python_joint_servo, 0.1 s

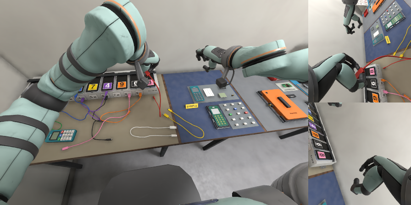R joints 83 100 -69 137 56 -53 72, 500 -261 1065, 48 -8 -88, 82 41 41, 13, tips 14 21 91, 15 58 91, 5 36 62. L joints 82 22 -38 115 99 -137 76, 450 -34 1079, 27 21 -94, -61 79 0, 5, tips 15 -27 90, 15 -52 91, 6 -38 53. Torso joints 218. Base. Head -9 46. Camera 152 -14 1330, 57 -10 -82, -15 -99 2
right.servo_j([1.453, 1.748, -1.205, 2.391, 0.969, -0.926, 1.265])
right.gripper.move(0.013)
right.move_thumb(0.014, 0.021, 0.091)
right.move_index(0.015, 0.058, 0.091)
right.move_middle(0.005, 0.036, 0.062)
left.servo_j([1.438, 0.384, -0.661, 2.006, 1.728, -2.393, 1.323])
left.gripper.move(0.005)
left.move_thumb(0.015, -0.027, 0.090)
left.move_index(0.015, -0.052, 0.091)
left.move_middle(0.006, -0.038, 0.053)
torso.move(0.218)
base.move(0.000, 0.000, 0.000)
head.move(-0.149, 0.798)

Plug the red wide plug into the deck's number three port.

right.servo_j([1.453, 1.749, -1.204, 2.391, 0.970, -0.926, 1.265])
right.gripper.move(0.014)
left.servo_j([1.441, 0.370, -0.553, 2.032, 1.772, -2.357, 1.011])
left.gripper.move(0.000)
left.move_thumb(0.015, -0.034, 0.087)
left.move_index(0.016, -0.045, 0.088)
